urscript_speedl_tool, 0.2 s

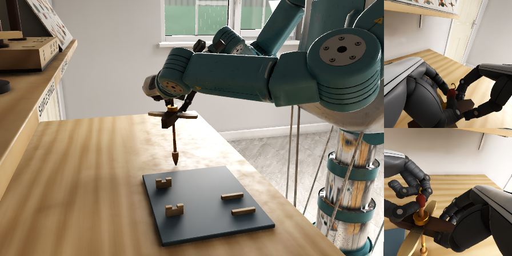R -36 233 854, -17 85 -49, -94 1 34, 19, tips 15 29 124, 23 63 126, 6 63 125. L -50 202 816, 32 58 75, 92 1 -40, 2, tips 20 -33 107, 18 -56 108, 7 -45 63. Base. Camera 388, 0 33 95, 100 -1 0

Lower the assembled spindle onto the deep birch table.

speedl(in_tool([0.000, 0.000, 0.000, 0.00, 0.00, 0.00]), a=5) # right
rq_move(243) # right
set_thumb([0.000, 0.000, 0.000]) # right
set_index([0.000, 0.000, 0.000]) # right
set_middle([0.000, 0.000, 0.000]) # right
speedl(in_tool([0.020, -0.002, -0.010, 0.00, 0.00, 0.00]), a=5) # left
rq_move(255) # left
set_thumb([-0.003, 0.022, 0.020]) # left
set_index([-0.005, -0.017, 0.019]) # left
set_middle([0.000, 0.000, 0.000]) # left
set_base([0.000, 0.000, 0.00])
